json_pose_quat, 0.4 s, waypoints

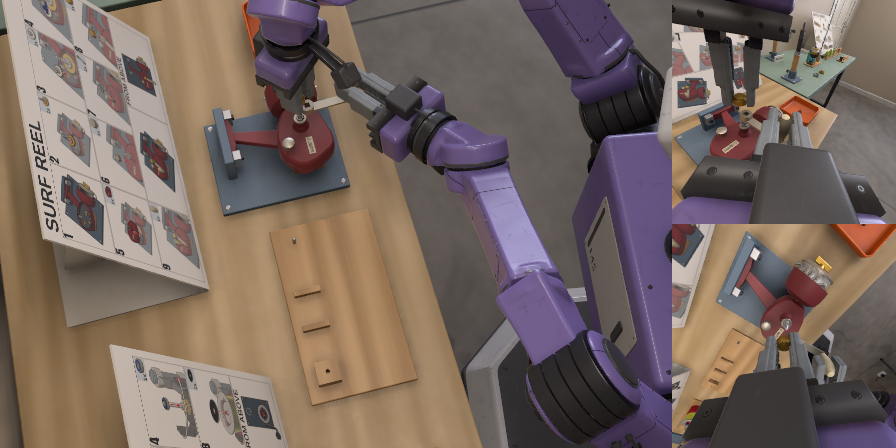R 513 -250 153, 0 0 -100, -57 -82 0, 17. L 442 -266 145, 67 -72 -18, -73 -68 0, 16. Base. Camera 491 477 1321, -1 -42 -91, -100 8 -3
{"right": {"position": [0.513, -0.250, 0.153], "rotation": [0.002, -0.955, 0.296, 0.002], "gripper": 0.017}, "left": {"position": [0.442, -0.266, 0.145], "rotation": [0.256, 0.703, -0.306, 0.588], "gripper": 0.016}, "base": [0.000, 0.000, 0.000]}

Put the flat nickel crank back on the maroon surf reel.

{"right": {"position": [0.513, -0.256, 0.154], "rotation": [-0.002, -0.969, 0.247, 0.002], "gripper": 0.000}, "left": {"position": [0.453, -0.269, 0.145], "rotation": [0.255, 0.702, -0.304, 0.591], "gripper": 0.000}}
